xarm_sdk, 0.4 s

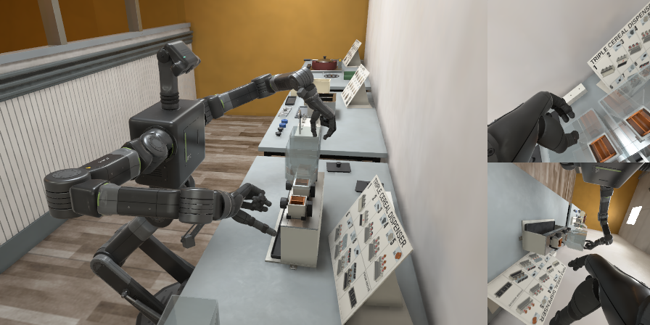R 438 -400 341, 81 28 -51, -32 95 2, 96, tips 15 -12 123, 24 105 125, 6 105 125, -10 40 65, -22 39 59. L 526 203 350, -12 -1 -99, -99 3 12, 23, tips 15 -27 124, 24 -66 125, 6 -66 125, -10 -40 66, -22 -39 60. Base. Camera 592 -1166 831, -24 88 -40, 97 25 -4
right.set_servo_cartesian([438.0, -400.1, 341.3, 178.2, 59.5, -163.0])
right.set_gripper_position(850)
right.move_thumb(15.4, -11.6, 123.2)
right.move_index(23.7, 105.1, 124.6)
right.move_middle(6.1, 105.5, 125.4)
right.move_ring(-9.6, 40.4, 65.5)
right.move_little(-21.6, 39.1, 59.3)
left.set_servo_cartesian([525.7, 203.4, 349.9, 173.1, -1.0, -91.7])
left.set_gripper_position(208)
left.move_thumb(15.5, -27.2, 124.3)
left.move_index(23.7, -65.6, 125.3)
left.move_middle(6.2, -65.8, 125.4)
left.move_ring(-10.0, -40.5, 65.7)
left.move_little(-21.5, -38.7, 59.8)
base.move(0.0, 0.0, 0.0)

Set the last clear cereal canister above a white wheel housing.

right.set_servo_cartesian([413.7, -416.8, 323.8, 176.9, 50.3, -166.1])
right.set_gripper_position(567)
right.move_thumb(15.0, 8.2, 124.4)
right.move_index(23.6, 83.3, 125.6)
right.move_middle(6.0, 84.9, 125.2)
right.move_ring(-9.6, 40.4, 65.6)
right.move_little(-21.2, 39.2, 58.9)
left.set_servo_cartesian([519.1, 220.3, 401.8, 173.1, -1.0, -91.7])
left.move_thumb(15.5, -27.1, 124.2)
left.move_index(23.8, -66.0, 125.2)
left.move_middle(6.2, -65.9, 125.4)
left.move_little(-21.3, -38.7, 59.8)
base.move(-0.2, 0.0, 0.0)
